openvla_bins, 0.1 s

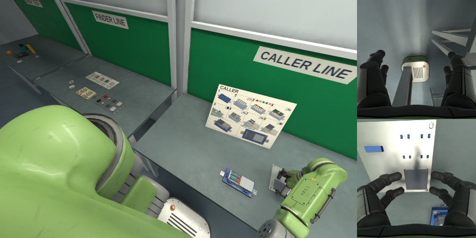R 526 345 654, 0 62 78, -53 67 -53, 56, tips 18 -36 136, 18 36 136, -18 35 136, -18 -36 136. L -493 204 674, 0 63 78, 61 -62 50, 126, tips 18 74 147, 18 -74 147, -18 -74 147, -18 74 147. Base. Camera 750, 0 -62 -78

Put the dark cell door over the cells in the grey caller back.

128 130 130 128 128 128 113 128 128 128 128 128 128 128 128 128 128 128 128 128 128 128 128 128 128 255 128 128 128 128 128 128 128 128 128 128 128 128 128 128 128
